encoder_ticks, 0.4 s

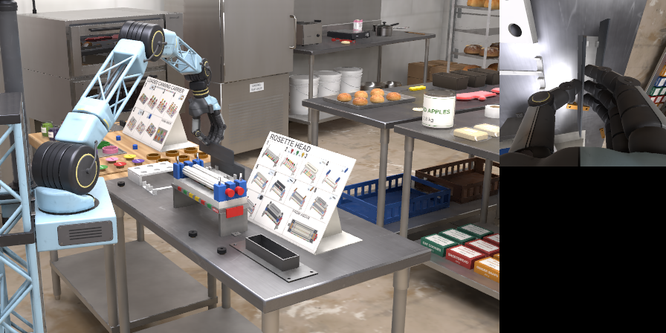R joints -50 50 7 65 -13 57 44, 615 691 156, 17 6 -98, 95 27 18, 0, tips 0 -13 175, 30 10 178, 0 10 178, -30 11 177. Torso joints 531. Base. Camera 20 -1886 841, 27 92 -29, 96 -28 0
1483,2611,2123,2792,1898,2700,2548,0,0,-13,175,30,10,178,0,10,178,-30,11,177,531,0,0,2048

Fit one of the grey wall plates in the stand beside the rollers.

1520,2448,2127,2998,1909,2660,2530,0,0,13,162,30,-3,172,0,-3,172,-30,-1,172,531,0,0,2048
